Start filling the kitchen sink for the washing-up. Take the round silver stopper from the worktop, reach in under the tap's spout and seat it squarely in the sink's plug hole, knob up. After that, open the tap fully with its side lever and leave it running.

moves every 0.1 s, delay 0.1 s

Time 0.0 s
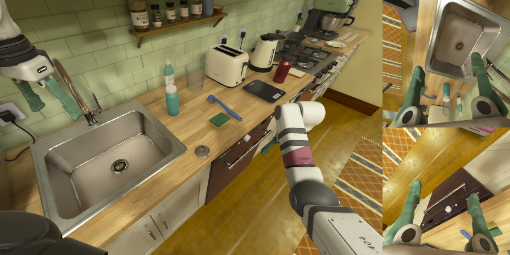C546 R585635337500600500404500527100e566593280 L421566324500600500404500526100e386532277

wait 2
L501502502500499499500
L504505506501497498500
L506508510502495496500
L508511514502494495500
L511515518502492494500
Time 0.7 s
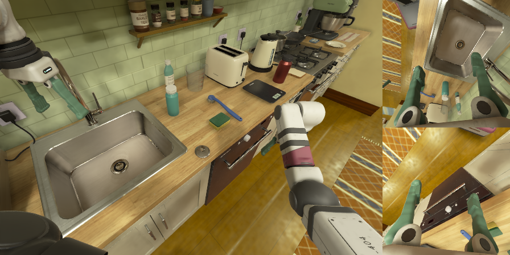C546 R585635337500600500404500527100e566593281 L423568327505600502402504521100e386538280

L514517521503490492500
L517520523502488490500
L521523524501486489500
L524525526501483488500
L526526527500481488500
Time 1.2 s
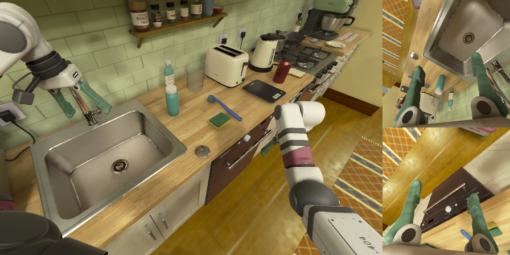C546 R585635337500600500404500527100e566593281 L432580339521597507402521499100e390557290

L529528527498479487500
L532530527496477486500
L533531525494475486500
L535533523492474487500
L537534520490473488500
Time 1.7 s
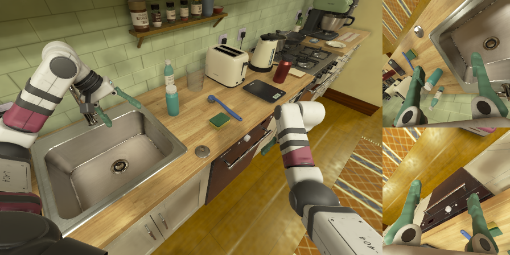C546 R585635337500600500404500527100e566593280 L447595352540591512418541461100e402576298

L539535516488473488500
L541535511487474489500
L543534506486476490500
L544532502485477492500
L544530498485479493500
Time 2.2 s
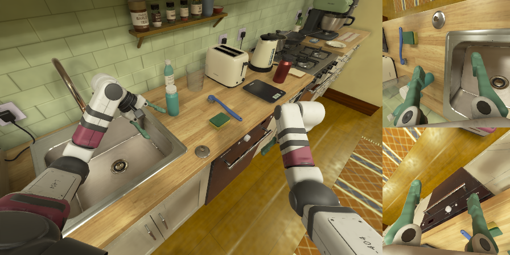C546 R585635337500600500404500527100e566593280 L469614360553584512457539418100e424598301

L543526495485481494500
L540523492486483495500
L537520490487485496500
L533517489488487497500
L528513490490490498500
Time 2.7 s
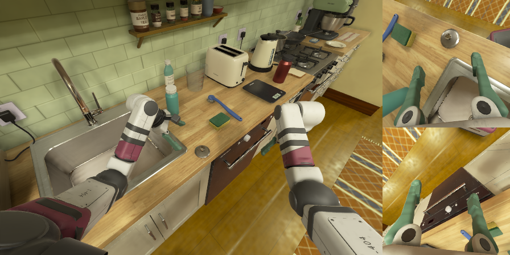C546 R585635337500600500404500527100e566593280 L494630356558581507495512401100e450609296

L523509491492492499500
L518506493494494499500
L512504495496497499500
L505502497498499500500
L501501499
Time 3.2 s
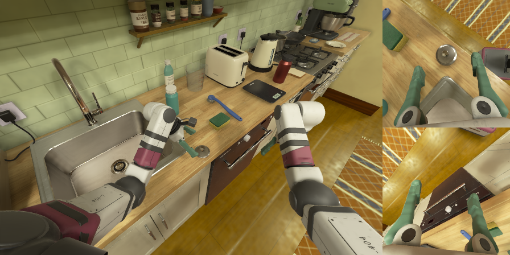C546 R585635337500600500404500527100e566593281 L504634352559581504507500400100e458610293

hold
hold
L504504502500500500460
L508509503500500500460
L511513504500500500460
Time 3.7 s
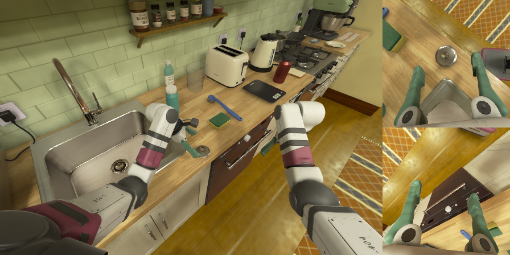C546 R585635337500600500404500527100e566593281 L506636353558581504507500400100e460610293

L513515504
L512515503
L511514502501499500460
L508511501501499500460
L506508500500500500460
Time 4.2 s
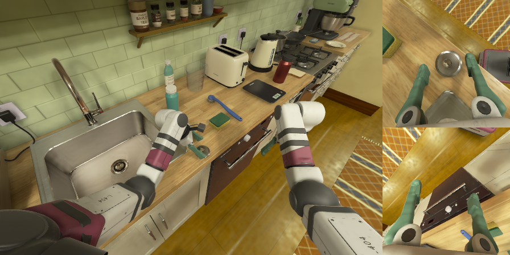C546 R585635337500600500404500527100e566593280 L512644354558581504507500400074e465610293

L504505500500500500466
L502503500
hold
L500500500
L500500500500500500464
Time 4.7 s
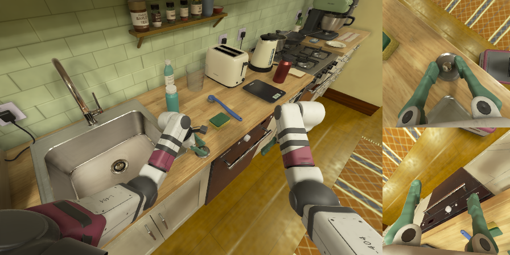C546 R585635337500600500404500527100e566593280 L513646354558581504507500400036e466609293

hold
hold
hold
hold
hold
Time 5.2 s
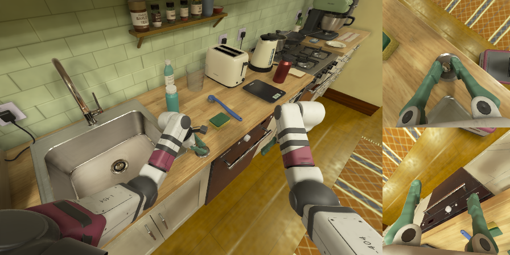C546 R585635337500600500404500527100e566593280 L513646354558581504507500400019e466609293

hold
hold
hold
hold
L497491500
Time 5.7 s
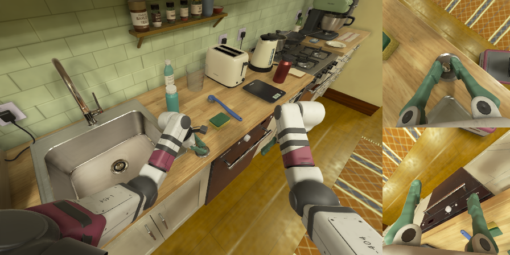C546 R585635337500600500404500527100e566593280 L513646354558581504507500400018e466609293

L492482500500499499500
L478481500500498499500
L464486499500497499500
L455492498500497498500
L450497498500496499500
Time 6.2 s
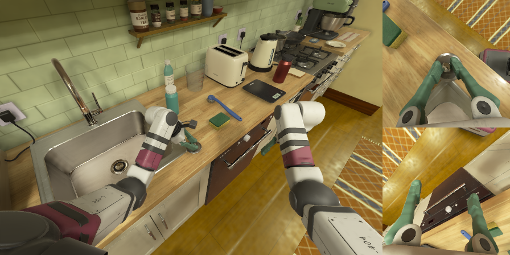C546 R585635337500600500404500527100e566593281 L499638354560580507512500401018e453612292

L449499498500496500500
L451500497500496500500
L451501496500495500500
L451502496500495501500
L450503496500495501500
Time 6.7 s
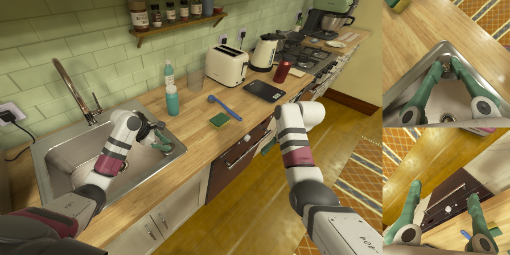C546 R585635337500600500404500527100e566593280 L474638353558580512520501402018e432612288

L450503496501495501500
L450503496501494501500
L450503496500494501500
L450503496500495501500
L451502497500495502500
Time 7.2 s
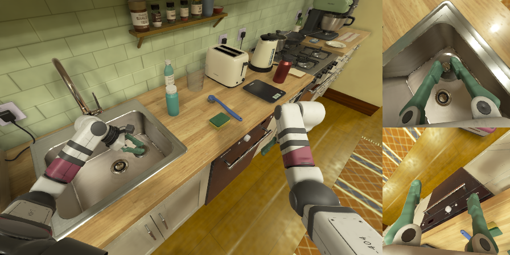C546 R585635337500600500404500527100e566593280 L443640351555581520531502405018e403600279

L450502497500494502500
L450502498499494502500
L450501499498495502500
L450500500498495503500
L450499501498495503500
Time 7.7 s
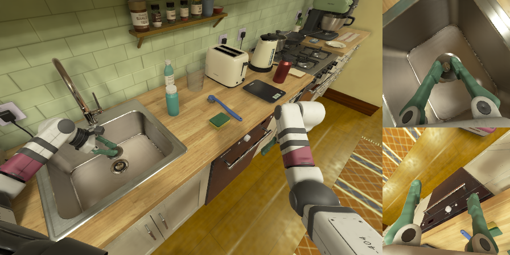C546 R585635337500600500404500527100e566593280 L415640351550584523541501409018e392587276

L452499501498495503500
L458498501498495503500
L465499501498496502500
L475499500499497502500
L483499500499498502500
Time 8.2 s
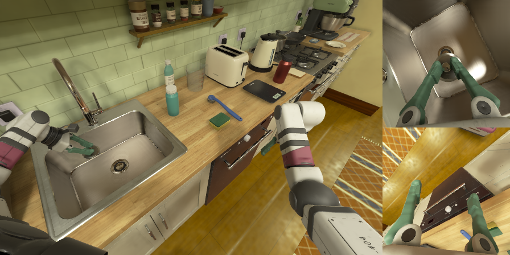C546 R585635337500600500404500527100e566593280 L393640351545586525548500412018e391581280

L490499500
L496500500
L499500500
hold
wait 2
R500503500e500504500 L500503499e500503499
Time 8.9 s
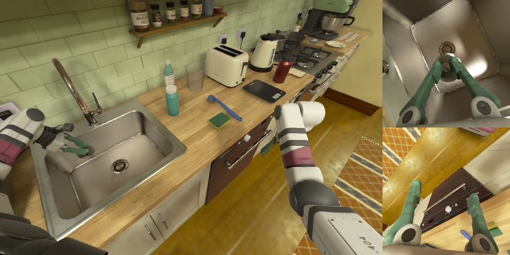C546 R585635337500600500404500527100e566593280 L390639351544587524549500413018e391581282

R500509500e500510500 L500509499e500509499
R500516500e500516500 L500516500e500516500
R500521500e500520500 L500521501e501521500
R500526500e500523499 L501525501e502524501
R500526500e500523499 L501526500e502524501
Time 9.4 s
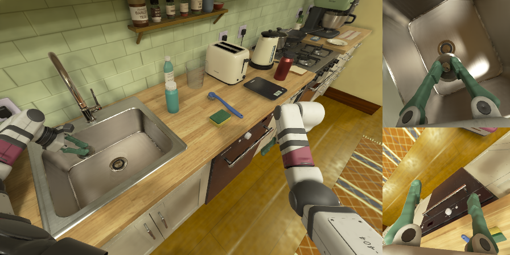C546 R585635337500600500404500527100e566594280 L390640351544587524549500413018e392583282

R501522499e500521500 L500522500e501522500
R501520499e500520500 L500519500e500520500
R500519500e500520500 L500519499e500519500
R500519500e500520500 L500519499e500520500
R500519500e500520500 L500519500e500520500
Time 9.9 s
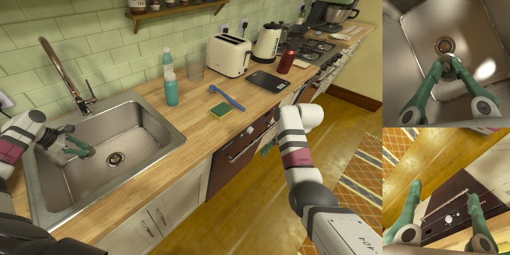C546 R585636337500600500404500527100e566595280 L390641351544587524549500413018e392583282

R500520500e500520500 L500520500e500520500
R500519500e500520500 L500519500e499519500
R500520500e500520500 L500520500e500520500
R500520500e500520500 L500519500e500520500
R500517500e500520500 L500517500e499519499
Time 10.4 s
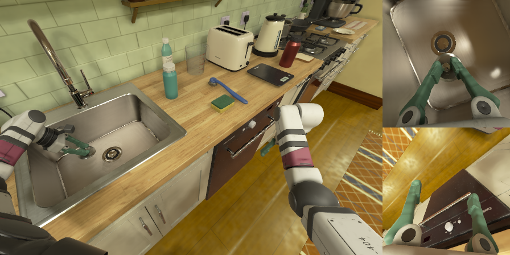C546 R585636337500600500404500527100e566595280 L390641351544587524549500413018e392583282

R500512500e501518501 L500512500e497515498
R501506500e501510501 L500506499
L500501499
R500500499
hold
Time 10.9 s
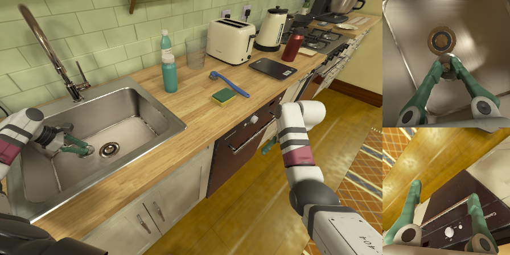C546 R585634337500600500404500527100e566593281 L390639351544587524549500413018e391581282

hold
L508501505500500499500
L516502511501500499500
L523504516501500498500
L528506518502500497500
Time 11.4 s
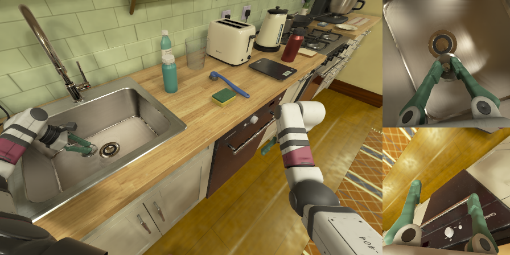C546 R585634337500600500404500527100e566593281 L395640354545586525548500413018e394583284

L526508517502500497500
L520511514502500497500
L513513510502499497500
L508513506502499497500
L505511503502500498500
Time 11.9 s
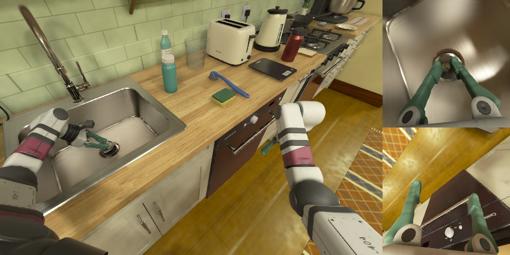C546 R585634337500600500404500527100e566593280 L406646362550582528549500413018e402589290

L503510501501500499500
L501509500
L500507500
L500506500
L500506500
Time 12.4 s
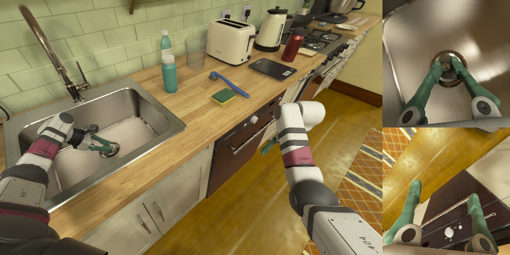C546 R585634337500600500404500527100e566593280 L407651362551581529549500413018e404590292

L500507499
L500510499
L500513499
L500515499
L500517499
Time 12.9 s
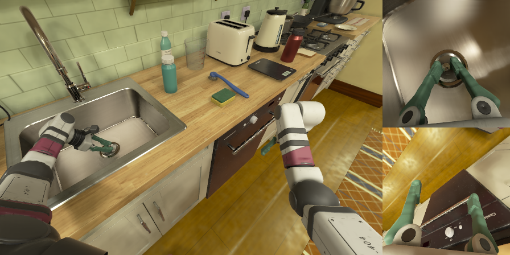C546 R584634338500600500404500527100e565593282 L407652364551581530549501413018e405590295

L500518500
hold
hold
L499518499
hold
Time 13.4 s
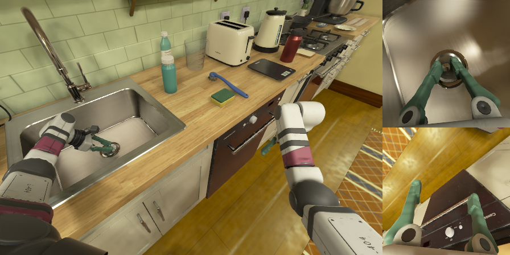C546 R584634338500600501404499527100e565593283 L406652365551580530549502413018e405590297

L499519499
L500521499
L500523499
L500524499
L500526499
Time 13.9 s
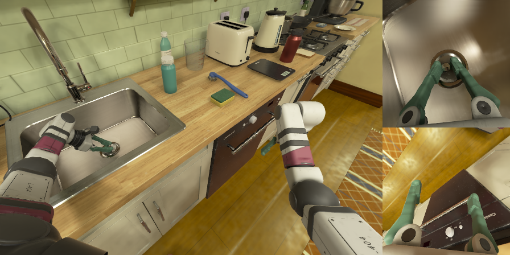C546 R584634338500600501404499527100e565593283 L406652365551580531549502413018e406589299

L500526499497500500500
hold
hold
L499514500
L500504500497499500510
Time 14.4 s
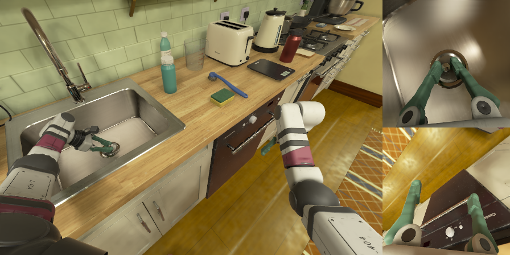C546 R584634338499600501404499527100e564593283 L406652365552580530549502413018e407588300

L500502500498500500507
R499499501 L500501500
hold
R501501500
hold
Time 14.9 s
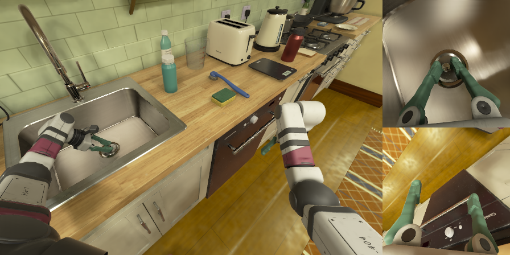C546 R585634337500600500404500527100e566593281 L407651363551581529549501413025e405590293

L501501499499500500511
L500494500500500501500
L500486502500501502500
L500482508500503507500
L500483513499505513500
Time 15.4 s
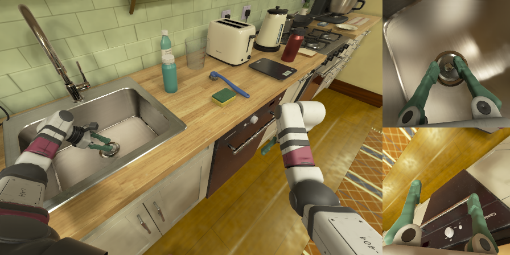C546 R585634337500600500404500527100e566593281 L407646364548583528547503412036e404589292

L500488516499505516500
L500494516499505517500
L500497515499505517500
L500497514500505517500
L500495513500506517500
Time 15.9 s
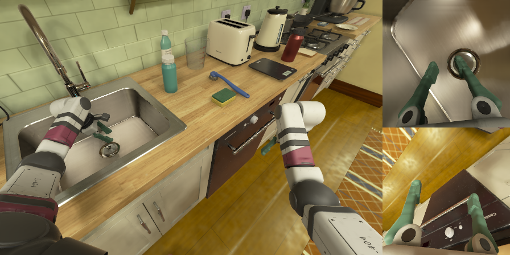C546 R585634337500600500404500527100e566593280 L407642373522595523535514407036e413589300

L501494512500506517500
L501493512501506518500
L501491512501506518500
L500488511501506517500
L499486510501506517500
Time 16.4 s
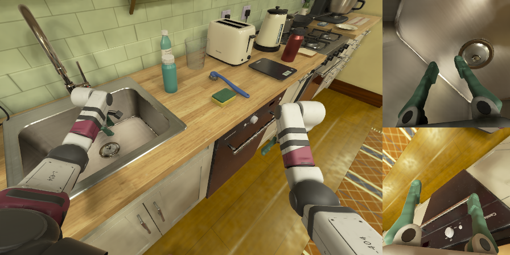C546 R585634337500600500404500527100e566593280 L408637379493597523517524404036e424590306

L498483510502507517500
L497481510502507517500
L497479509501507517500
L496476509501507517500
L496475509502507517500
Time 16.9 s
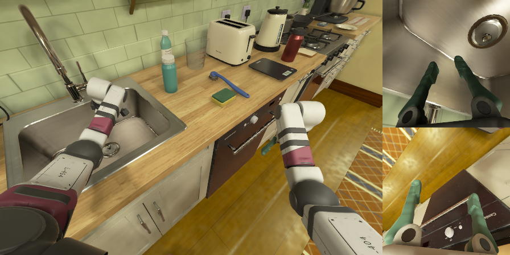C546 R585634337500600500404500527100e566593280 L406626385466589529495529404036e432590310

L496475509502507517500
L495474509502508517500
L494474509502508516500
L494474509503508516500
L494473509503508517500
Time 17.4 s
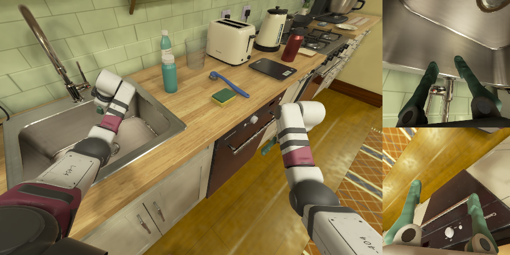C546 R585634337500600500404500527100e566593280 L403612390445573540471528408036e436590311

L494473509502507517500
L494472511503507516500
L494473511503508516500
L493473511502508517500
L492474510502507517500
